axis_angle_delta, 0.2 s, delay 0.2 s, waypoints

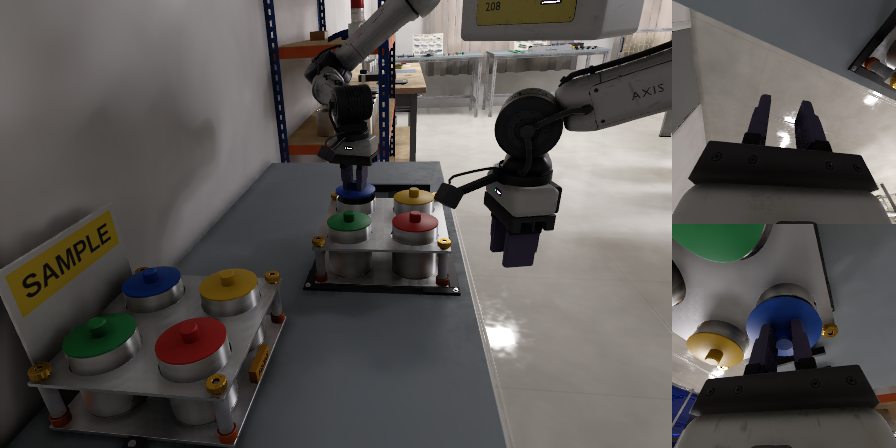R 384 -176 148, 0 0 -100, 49 -87 0, 21. L 459 252 178, 0 0 -100, -56 -83 0, 32. Base. Camera 951 528 471, -53 -74 -42, -79 60 -5

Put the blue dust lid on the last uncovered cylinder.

right position: -0.3 -0.3 -1.6; rotation: -0.54 -0.82 0.18 0.4; gripper: 1.3
left position: 0.0 0.0 0.0; rotation: 0.08 0.15 -0.98 0.6
base: 0.0 0.0 0.0
